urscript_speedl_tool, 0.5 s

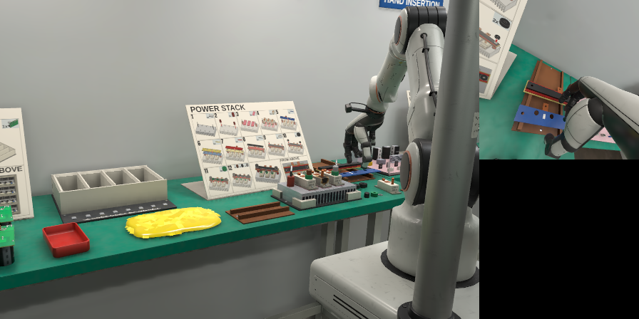R 425 337 1470, 7 100 -3, -18 4 98, 62, tips 24 14 172, 25 126 176, 7 69 142, -14 57 94, -30 56 85. Base. Camera 398, 0 22 97, 100 -2 0

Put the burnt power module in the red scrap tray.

speedl(in_tool([0.000, 0.000, 0.000, 0.00, 0.00, 0.00]), a=5)
rq_move(0)
set_thumb([-0.003, -0.031, 0.000])
set_index([0.014, 0.022, -0.002])
set_middle([0.003, 0.104, 0.030])
set_ring([0.000, 0.000, 0.000])
set_little([0.000, 0.000, 0.000])
set_base([0.000, 0.000, 0.000])
